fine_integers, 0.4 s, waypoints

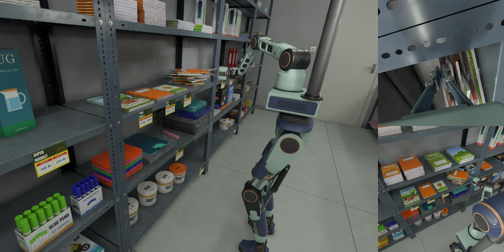R 701 -419 1039, 99 16 1, 1 -1 -100, 7. Base. Camera -38 1193 1263, 44 -82 -38, -87 -49 5
70117,-41915,103944,-12809,10814,-10965,669,0,0,0

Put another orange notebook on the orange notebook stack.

70032,-41959,106222,-12708,10755,-11002,0,14,-18,0
